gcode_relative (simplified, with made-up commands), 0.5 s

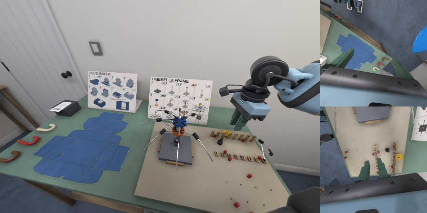R 411 -366 1057, -2 1 -100, 96 -26 -2, 22. L 371 467 1292, 0 0 -100, 0 100 0, 110. Base. Head -12 36. Camera 186 -18 1358, 79 -17 -59, -21 -98 0

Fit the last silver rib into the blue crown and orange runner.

T1 G91 G1 X-3.1 Y-111.8 Z-46.5 A0.5 B-1.0 C40.4 S22.2
